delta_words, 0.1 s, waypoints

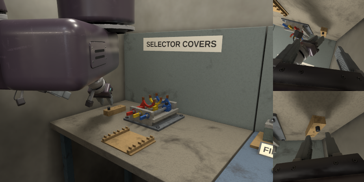R -145 269 949, 16 71 68, -98 1 22, 36. L -304 200 819, 71 53 46, -61 12 79, 94. Camera 345, 0 22 97, 100 1 0

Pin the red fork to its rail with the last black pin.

R down 2 away 1 tipaway 0 L right 0 tipaway 0
